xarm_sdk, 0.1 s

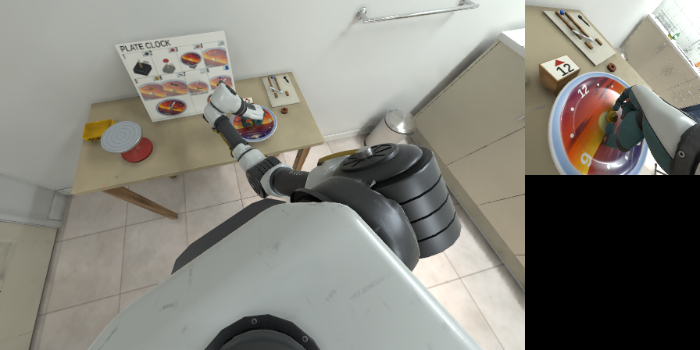R 505 -312 886, 0 1 -100, -16 -99 -1, 16, tips 16 25 107, 17 68 108, 7 44 63, -10 43 56, -22 41 52. Base. Head -35 65. Camera 45 -38 1505, 34 -24 -91, -57 -82 0
arm.set_servo_cartesian([504.8, -312.1, 885.9, -179.4, 0.1, -9.4])
arm.set_gripper_position(138)
arm.move_thumb(16.5, 25.5, 106.9)
arm.move_index(17.1, 67.8, 108.2)
arm.move_middle(6.6, 44.4, 63.2)
arm.move_ring(-10.0, 42.9, 56.2)
arm.move_little(-21.8, 41.3, 51.5)
base.move(0.0, 0.0, 0.0)
head.move(-35.0, 64.9)

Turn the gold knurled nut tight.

arm.set_servo_cartesian([504.2, -314.7, 886.3, -179.7, -0.2, 19.6])
arm.set_gripper_position(136)
arm.move_thumb(16.4, 25.2, 107.1)
arm.move_index(16.7, 68.0, 108.1)
arm.move_middle(6.6, 43.7, 68.8)
arm.move_ring(-10.0, 41.9, 61.2)
arm.move_little(-21.8, 40.5, 55.3)
base.move(-0.1, 0.0, 0.0)
head.move(-34.8, 64.8)
